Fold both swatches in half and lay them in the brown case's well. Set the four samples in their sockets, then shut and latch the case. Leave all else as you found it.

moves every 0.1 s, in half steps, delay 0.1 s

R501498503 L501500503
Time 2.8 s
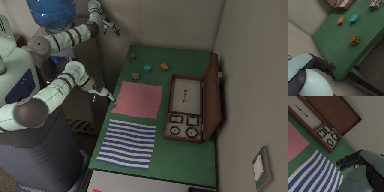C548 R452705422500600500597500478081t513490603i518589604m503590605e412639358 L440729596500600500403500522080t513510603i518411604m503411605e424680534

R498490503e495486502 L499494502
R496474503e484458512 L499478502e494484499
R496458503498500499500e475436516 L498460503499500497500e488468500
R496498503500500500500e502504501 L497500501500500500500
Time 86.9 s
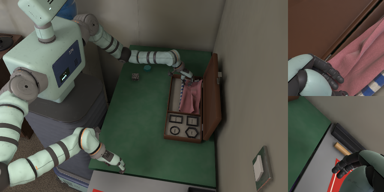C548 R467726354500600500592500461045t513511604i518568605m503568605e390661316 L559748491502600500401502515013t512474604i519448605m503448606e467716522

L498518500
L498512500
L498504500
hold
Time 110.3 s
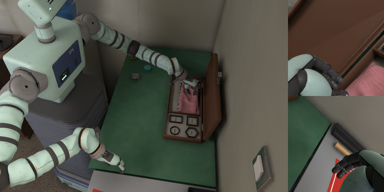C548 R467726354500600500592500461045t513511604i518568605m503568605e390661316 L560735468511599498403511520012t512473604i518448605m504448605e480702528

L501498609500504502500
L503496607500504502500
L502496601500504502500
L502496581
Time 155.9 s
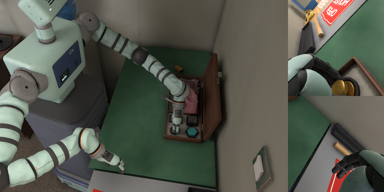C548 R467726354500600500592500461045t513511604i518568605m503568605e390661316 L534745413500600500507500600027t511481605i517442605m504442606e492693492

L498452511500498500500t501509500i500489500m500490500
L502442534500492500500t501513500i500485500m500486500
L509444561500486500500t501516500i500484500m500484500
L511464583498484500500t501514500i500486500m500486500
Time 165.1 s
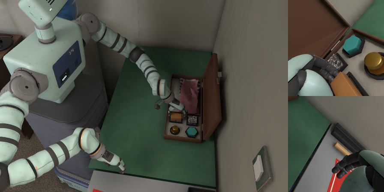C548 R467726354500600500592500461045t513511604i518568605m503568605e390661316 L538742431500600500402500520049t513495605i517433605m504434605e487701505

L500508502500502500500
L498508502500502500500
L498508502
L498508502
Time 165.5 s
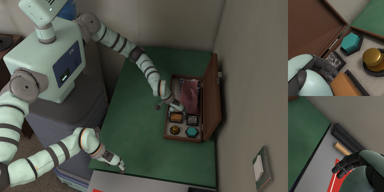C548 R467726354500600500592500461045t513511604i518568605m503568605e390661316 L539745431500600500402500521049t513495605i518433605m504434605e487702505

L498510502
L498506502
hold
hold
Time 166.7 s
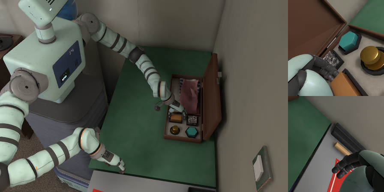C548 R467726354500600500592500461045t513511604i518568605m503568605e390661316 L539746431500600500402500521049t513495605i518433605m504434605e486702505

Lt500483499m500506499
L498500502t500492500i500504500m500503500
Lt500501500i500499500m501500500
L499502504m500499500
Lt500501500i500498500m500498500
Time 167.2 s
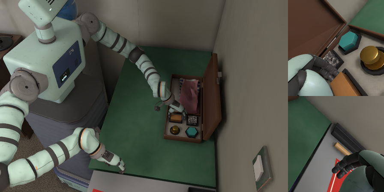C548 R467726354500600500592500461045t513511604i518568605m503568605e390661316 L539746431500600500402500521051t513497605i518432605m504433605e486702505

Lt500501500i500498500m500497500
L500500502t500503500i500496500m500496500
L503486504t500505500i500490500m500489500
L505464503t500503500i500489500m500488500
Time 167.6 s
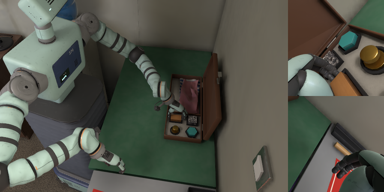C548 R467726354500600500592500461045t513511604i518568605m503568605e390661316 L539745431500600500402500521059t513500605i518427605m504428605e486702505

L513436506497498496500t499500500i500494500m500493500
L524412512498498490500t499498500i500499500m500499500
L535402516498498488500i500501500
L543402515498498488500t500498500e529458505
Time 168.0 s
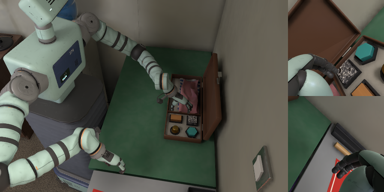C548 R467726354500600500592500461045t513511604i518568605m503568605e390661316 L545728433506600499402506520065t512500605i518422605m504422605e490697507

L553406513498498488500e530452499
L565412511498498488500e527452491
L571416510498498488500e526450487
L573422509498498488500
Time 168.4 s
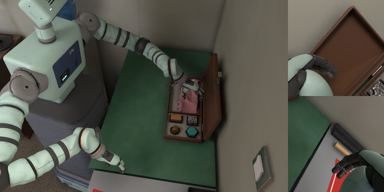C548 R467726354500600500592500461045t513511604i518568605m503568605e390661316 L559709435514599498403514518064t513499605i518422605m504422605e496686506

L579432508498498486500
L585444507498498486500
L574476505496498489500
L556514506496498491500
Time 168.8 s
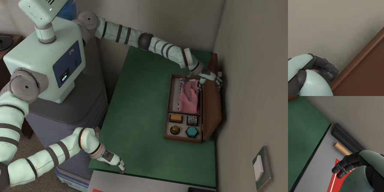C548 R467726354500600500592500461045t513511604i518568605m503568605e390661316 L577698436522597496404523516063t513499605i518423605m504422605e500677500

L530536507
L506540509499500496500
L495532509m499497500
L497516505m499497500
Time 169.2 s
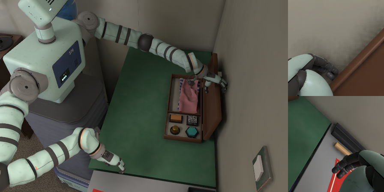C548 R467726354500600500592500461045t513511604i518568605m503568605e390661316 L581705437526597495405526515063t513499605i518422605m504424605e499679500

hold
hold
L494498503i500502500m500499500
L477494510501500496500t500495500i500506500m500505500
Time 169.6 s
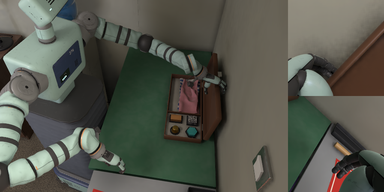C548 R467726354500600500592500461045t513511604i518568605m503568605e390661316 L580706438526597495405526516063t513499605i518423605m503423605e499680501

L457488520501500492500i500506500m500505500
L441488533498500490500i500506500m500505500e485526562
L431492547498500488500t500496500i500501500m500504500e479528575
L429500557498500486500i500503500m500501500e470532581
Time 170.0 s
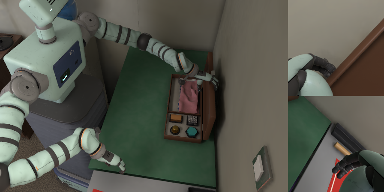C548 R467726354500600500592500461045t513511604i518568605m503568605e390661316 L569704444533594495407534515053t513494605i518428605m503428605e496686514

L430506561498500486500t500492500i500506500m500502500e463530580
L431516557498498486500t501487499i500510500m500504500
L425528544497500484500t501484498i499512499m500507499
L422536530497500482500t500504500i500498500m500501500
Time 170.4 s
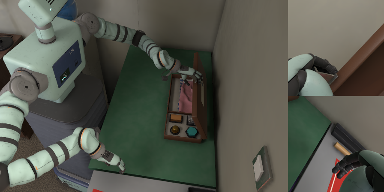C548 R467726354500600500592500461045t513511604i518568605m503568605e390661316 L553708455545589493412545515034t514481604i518437605m503432605e486694531

L422542518497500482500e447542536
L427548511497500484500t499511501e450538529
L433552510498500488500t499506500e451538523
L441554510498500490500t500504500m500499500e454534516
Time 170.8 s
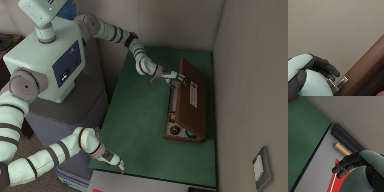C548 R467726354500600500592500461045t513511604i518568605m503568605e390661316 L538718458555583491418556514047t513491605i518431605m503431605e474703538

L449552509499500492500t500502500e460528513
L457552508499500492500e465524508
L463550507499500494500e468520506
L472542505499500496500t500499500e476516502
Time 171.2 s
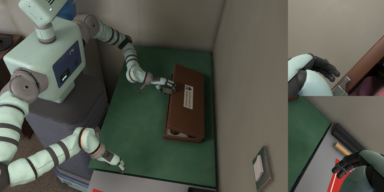C548 R467726354500600500592500461045t513511604i518568605m503568605e391661316 L528730460560579490422561513050t513494605i518431605m503430605e466708541

L480536503499500496500t500498500e482512501
L485532505499500496500t500497500e486510499
L490524502499500496500e489508498
L494518501t500497500e495506497
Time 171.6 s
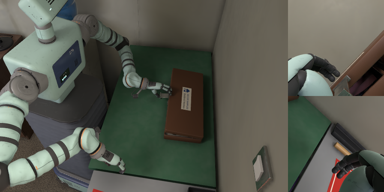C548 R467726354500600500592500461045t513511604i518568605m503568605e391661316 L525738460563577490424564513050t513493605i518431605m503430605e462710541

L496508503500500498500t500497500
L496506503t500496500
L496506501
L496506501500500498500
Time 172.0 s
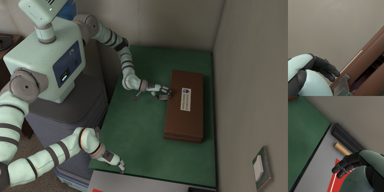C548 R467726354500600500592500461045t513511604i518568605m503568605e391661316 L524741461563577490424564513048t513491605i518431605m503430605e461711540

L496504503
L498504502
L498506502500500498500
L496506501
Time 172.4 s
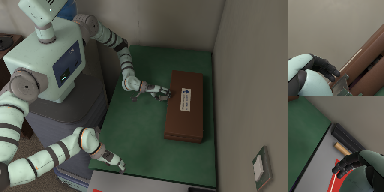C548 R467726354500600500592500461045t513511604i518568605m503568605e391661316 L524742461565576490426566512047t513491605i518431605m503430605e460712540

L496506501
L489504504
L479500506500500498500
L472494505t500500499
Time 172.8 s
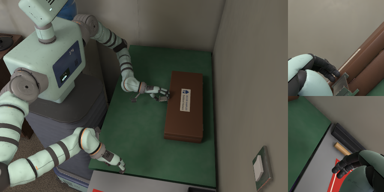C548 R467726354500600500592500461045t513511604i518568605m503568605e391661316 L522744461565575489426566512046t513489605i518431605m503430605e458713541

L470486505500500502500t500501500e491500508
L482468503501500506500t500502500e501492508
L500450500501500508500e513488504
L518458499501500508500
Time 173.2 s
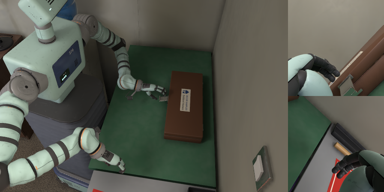C548 R467726354500600500592500461045t513511604i518568605m503568605e391661316 L518737462563577490424563513047t512491604i518431605m503430605e458711542

L528476497
L522488496
hold
hold
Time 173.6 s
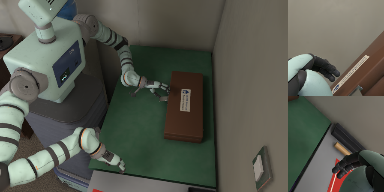C548 R467726354500600500592500461045t513511604i518568605m503568605e391661316 L523735461561579490422562513048t512491604i518431605m503430605e461710542

hold
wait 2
L498498502
L499498504
hold
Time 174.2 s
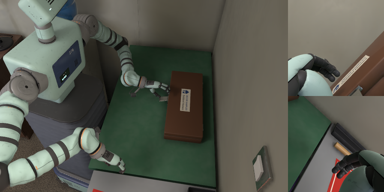C548 R467726354500600500592500461045t513511604i518568605m503568605e391661316 L522735461561579490423562513048t513491604i518431605m503430605e461710542

hold
L498498500
L500500500500500502500t500503500i500497500m500498500
L510508498501500504500t500506500i500494500m500494500
L519516495501500504500
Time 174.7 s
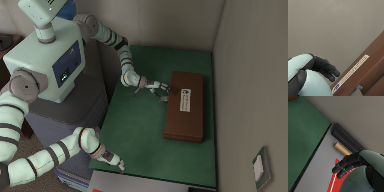C548 R467726354500600500592500461045t513511604i518568605m503568605e391661316 L523735461560579490422561513050t512492604i518429605m503429605e462710541

L521524494
L518528497t500503500e512500488
L518526499
L520520498
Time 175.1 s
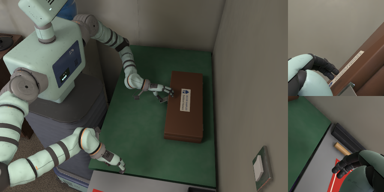C548 R467726354500600500592500461045t513511604i518568605m503568605e391661316 L528742460559580491421560513059t512496604i518425605m503425605e464710539

L520512498
L516506499t501501500
L514502500
L514502500
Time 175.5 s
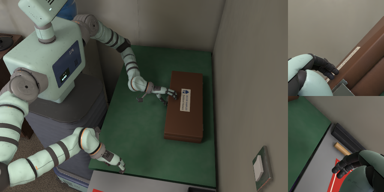C548 R467726354500600500592500461045t513511604i518568605m503568605e391661316 L532744459559580491421560513060t512497604i518425605m503424605e466710537

L514504500
L516506499
L520508498t501497501
L522510500500498498500t501495501
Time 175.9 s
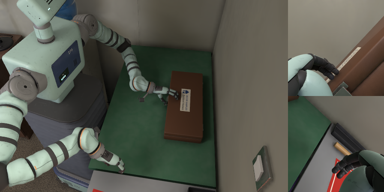C548 R466726354500600500592500461045t513511604i518568605m503568605e391661316 L533744459558581490420559513064t512502604i518425605m503424605e467710536

L520512500t502493501
Lt502491501
Lt503489501
Lt503488501
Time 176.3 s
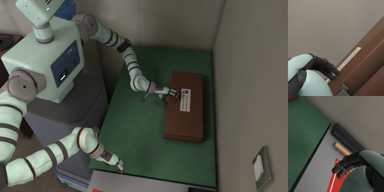C548 R466726354500600500592500461045t513511604i518568605m503568605e391661316 L534744458557582491419558513066t511503604i518425605m503424605e467710536

Lt503487501
L518510501t504487501
L518510501t504486501
L520510500t504485501
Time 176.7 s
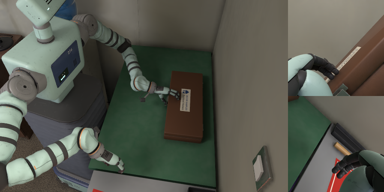C548 R466726354500600500592500461045t513511604i518568605m503568605e391661316 L534744459557582491419558513065t511502604i518425605m503424605e467710536

Lt504484501
Lt504483501
Lt504482501
Lt505481500
Lt505480500
L518508501t505482501i500496500m500496500
L507498503500500500500t505488503i500489500m500491500e505494503
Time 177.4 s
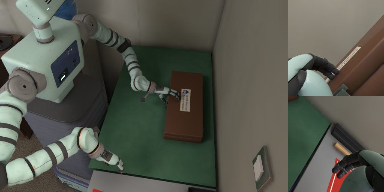C548 R466726354500600500592500461045t513511604i518568605m503568605e391661316 L534744459557582491419557513065t512502604i518424605m503424605e468710536

L492484503501500508500t505490503m500491500e504490509
L477466506500498512500t504492503e499492514
L462452513501498516500t502494502i500499500
L449442523504500522500t499503500i500501500
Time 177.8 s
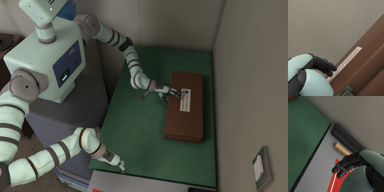C548 R467727354500600500592500461045t513511604i518568605m503568605e391661316 L531740460549587492414550513068t517495607i518414605m503415605e468708539

L445434532505500528500t497510498
L448432538505500530500t497511497e499480527
L452434537505500530500t497508498e504478524
L461448529505500526500t498505499
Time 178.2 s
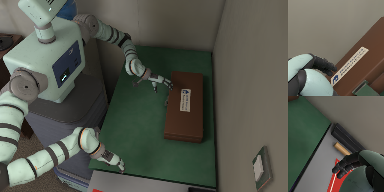C548 R467726354500600500592500461045t513511604i518568605m503568605e391661316 L519726467530595494406531515076t514504605i518415605m503415605e467703545

L471464521505500517500
L484480511
L494492503500500502500
hold
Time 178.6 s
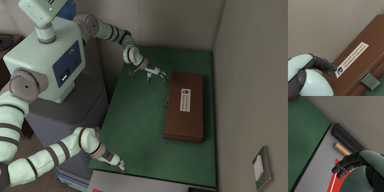C548 R467726354500600500592500461045t513511604i518568605m503568605e391661316 L514720470520598497403521516079t513507604i518415605m503415605e467702546

hold
hold
hold
hold
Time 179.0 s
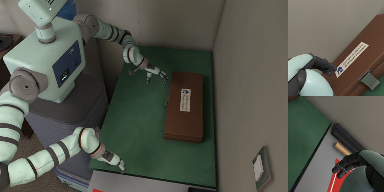C548 R467726354500600500592500461045t513511604i518568605m503568605e391661316 L514720470520598497403520516079t512507604i518415605m503415605e467702546

hold
hold
hold
hold
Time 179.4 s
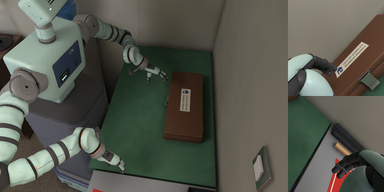C548 R467726354500600500592500461045t513511604i518568605m503568605e391661316 L514720470520598497403520516079t512507604i518415605m503415605e467702546

done
